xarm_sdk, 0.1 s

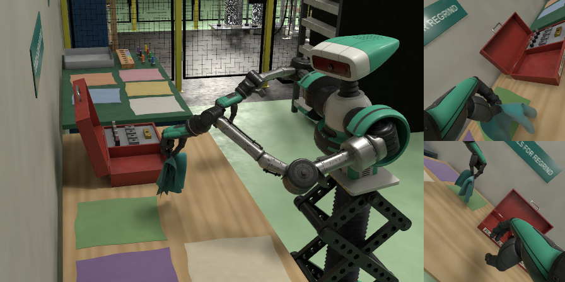R 418 -292 198, 24 3 -97, 96 17 24, 36, tips 15 21 124, 24 72 125, 6 73 125, -10 40 66, -21 39 60. L 673 -33 218, 21 -12 -97, -79 57 -24, 0, tips 15 -37 125, 23 -49 125, 6 -49 124, -10 -43 56, -22 -42 51. Base. Camera 952 1464 951, -25 -88 -41, -96 26 2
right.set_servo_cartesian([417.7, -292.1, 198.4, 166.1, 0.8, 99.8])
right.set_gripper_position(318)
right.move_thumb(14.9, 21.4, 124.2)
right.move_index(24.0, 72.1, 125.4)
right.move_middle(6.0, 72.6, 125.2)
right.move_ring(-9.8, 39.9, 66.2)
right.move_little(-21.4, 38.8, 59.6)
left.set_servo_cartesian([673.4, -32.8, 217.8, -166.2, 1.4, -125.7])
left.set_gripper_position(0)
left.move_thumb(14.6, -36.8, 124.8)
left.move_index(22.9, -48.6, 125.1)
left.move_middle(5.9, -48.9, 124.5)
left.move_ring(-10.3, -43.1, 56.2)
left.move_little(-21.9, -41.7, 51.2)
base.move(0.0, 0.0, 0.0)

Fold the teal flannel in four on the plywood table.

right.set_gripper_position(317)
right.move_thumb(15.0, 21.2, 124.3)
right.move_index(24.0, 72.4, 125.4)
right.move_ring(-9.9, 40.0, 65.6)
right.move_little(-20.8, 38.6, 59.2)
left.set_servo_cartesian([685.1, -37.9, 219.0, -163.9, 1.5, -117.2])
left.move_thumb(20.2, -74.3, 105.8)
left.move_index(18.3, -32.9, 117.5)
left.move_middle(4.5, -34.7, 115.9)
left.move_ring(-10.7, -42.7, 55.6)
left.move_little(-21.4, -41.4, 51.5)
base.move(0.0, 0.2, 0.0)
